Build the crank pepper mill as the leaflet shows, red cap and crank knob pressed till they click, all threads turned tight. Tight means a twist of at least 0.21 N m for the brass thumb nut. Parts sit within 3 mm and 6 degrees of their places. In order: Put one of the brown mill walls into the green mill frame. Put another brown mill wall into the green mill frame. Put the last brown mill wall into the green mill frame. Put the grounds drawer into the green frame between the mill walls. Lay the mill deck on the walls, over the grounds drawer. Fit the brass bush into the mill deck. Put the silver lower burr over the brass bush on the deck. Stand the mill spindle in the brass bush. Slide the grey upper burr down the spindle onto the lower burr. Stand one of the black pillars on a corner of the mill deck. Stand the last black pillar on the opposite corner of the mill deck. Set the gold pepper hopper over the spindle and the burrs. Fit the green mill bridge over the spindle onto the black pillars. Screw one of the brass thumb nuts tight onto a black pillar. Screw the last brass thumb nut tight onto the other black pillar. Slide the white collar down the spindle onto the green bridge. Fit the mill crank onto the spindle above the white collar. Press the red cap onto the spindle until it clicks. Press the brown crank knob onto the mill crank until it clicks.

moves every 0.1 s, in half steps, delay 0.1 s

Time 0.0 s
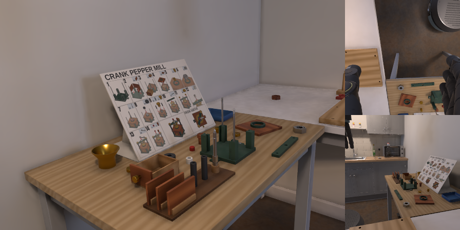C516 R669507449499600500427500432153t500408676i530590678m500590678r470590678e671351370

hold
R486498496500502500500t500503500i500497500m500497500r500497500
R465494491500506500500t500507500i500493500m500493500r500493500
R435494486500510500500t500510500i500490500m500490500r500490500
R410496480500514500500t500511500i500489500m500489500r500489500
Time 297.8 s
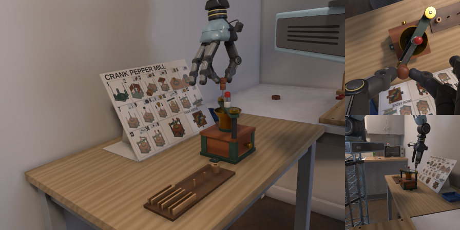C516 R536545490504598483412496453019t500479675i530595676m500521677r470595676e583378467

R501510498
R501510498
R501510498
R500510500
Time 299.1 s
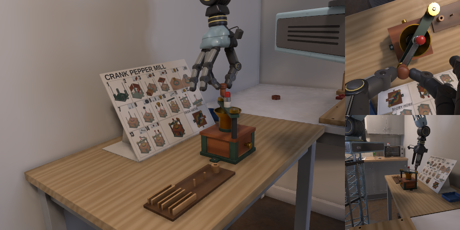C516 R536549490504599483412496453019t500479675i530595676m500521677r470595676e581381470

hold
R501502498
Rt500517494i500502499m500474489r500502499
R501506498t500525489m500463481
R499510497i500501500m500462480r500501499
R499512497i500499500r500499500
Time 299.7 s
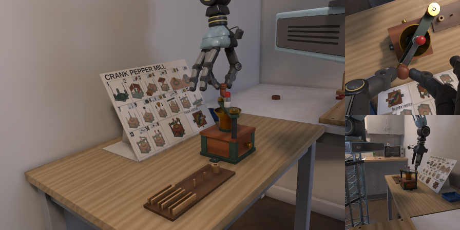C516 R536550490504599483412496453018t500480675i530596676m500521677r470596676e581381470

R499516497
R499518497
R499520497t500525489
R499520497
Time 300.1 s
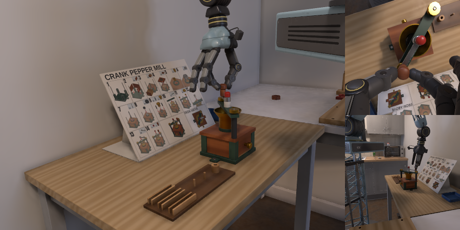C516 R536550490504599484412496453017t500480675i530595676m500521677r470595676e581381470

R499522497
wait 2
R499510497496500499500
R500500500494500498500
R501496496501500498500
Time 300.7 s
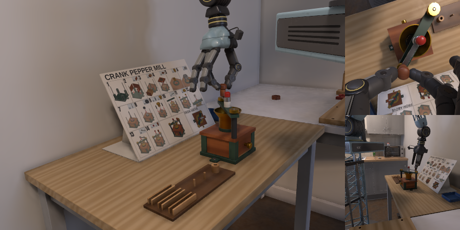C516 R536550490504598482412495453017t500481675i530595676m500521676r470595676e581381471

R506492492512506501500
R516492491512522501500
R526494493507542500500
R537498491504558498500
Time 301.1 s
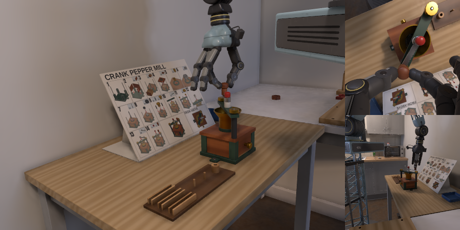C516 R539549489503599487406498467017t500480675i530595676m500521677r470595676e581378466

R540498483504568498500
R539496478504572498500
R537496474505570496500
R527496475505560496500
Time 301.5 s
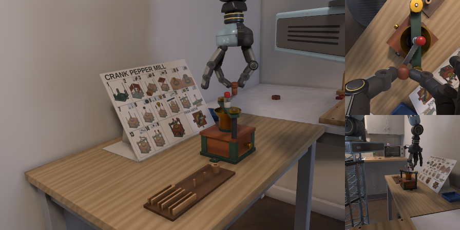C516 R546548486499599490401500511017t500480675i530595676m500521677r470595676e582374461

R517496478504546498500
R508498488501524498500
R501502496497502501500
R493506507494484506500
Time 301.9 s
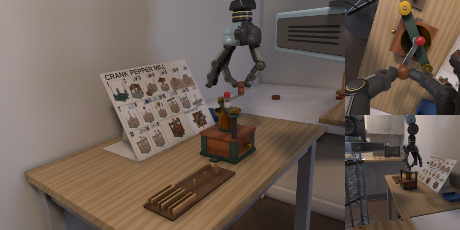C516 R549548482498600492407501538017t500480675i530595676m500521677r470595676e580371456

R493510514490476508500
R495510511490480508500
R497506508493490507500
R501502503497496505500
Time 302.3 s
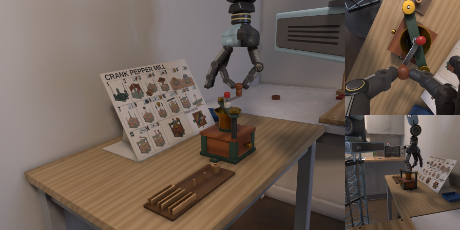C516 R548549484495599486403498525017t500480675i530595676m500521677r470595676e585374462

R500502500
hold
hold
R500500500
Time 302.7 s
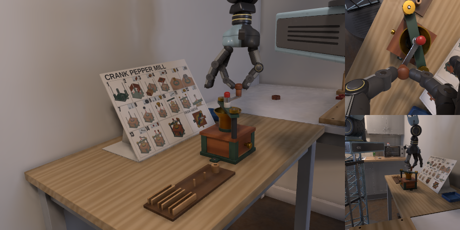C516 R548549485493599485403497524017t500480675i530595676m500521677r470595676e588375465

hold
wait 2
R501500498t500522490m500467485
R501500498500502500500t500509497m500485495
Rt500499500m500499500
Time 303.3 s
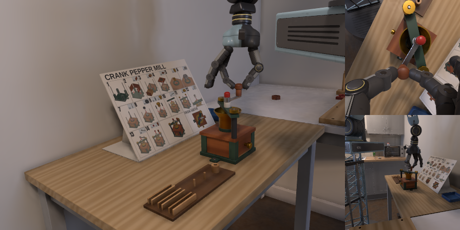C516 R548549485493599485403497524018t500480675i530595676m500521677r470595676e588375465

R499500497500498500500m500501500
hold
R500500500t500500499
R500498500t500498500i500502499m500502500r500502499
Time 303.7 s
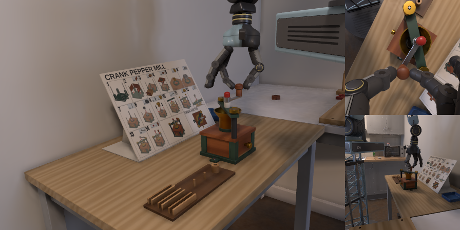C516 R548549484493599485403497524022t500478675i530595676m500523677r470595676e588375464

R500492500t500492500i500508496m500506500r500508496
R500478500t500486500i500516492m500512500r500519490
R503462499t500485500i500522487m500513500r500520488
R505442496t500486501i500519488m500513501r500516489
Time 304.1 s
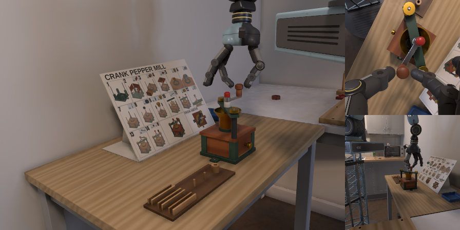C516 R548547485493599485403497524033t500472675i530602672m500528677r470603672e589373463

R509426494t500488501i500514490m500512501r500513490
R518418483t500489500i500508493m500511500
R528420476t500492500i500504496m500507500
R538440468i500502498m500503500r500503498
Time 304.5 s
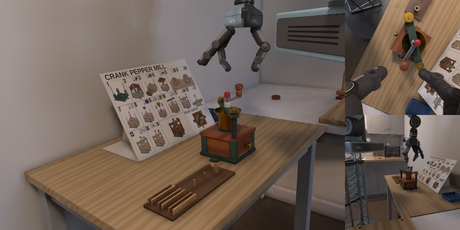C516 R550533483493599486403497524062t500457676i530623659m500543678r470622659e595364450

R542464466i500505496
R534488470i500505496
R526500479i500504496
R513504487i500501499
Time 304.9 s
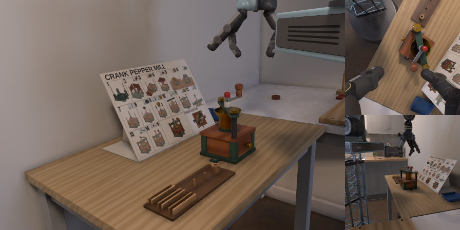C516 R559524475493599486403496524070t500453676i530624657m500546678r470625657e602358437

Ri500501499
Ri500503497
Ri500503497
hold
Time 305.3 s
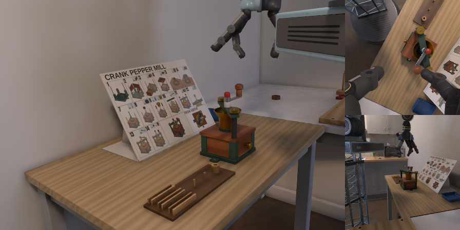C516 R560525475493599485403497524070t500453676i530623659m500546678r470625657e602358437

Ri500503497
hold
hold
hold
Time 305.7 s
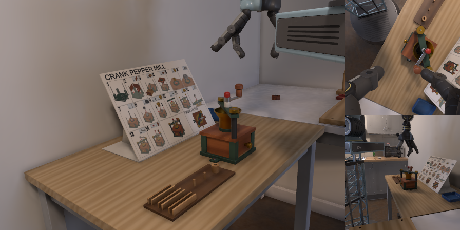C516 R560525475493599485403497524070t500453676i530622659m500546678r470625657e602358437

hold
hold
hold
hold
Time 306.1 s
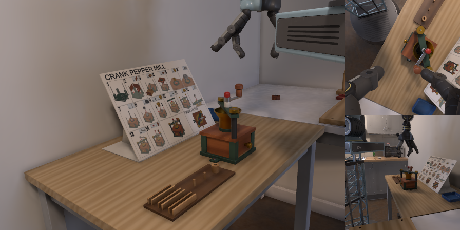C516 R560525475493599485403497524070t500453676i530622659m500546678r470625657e602358437

done
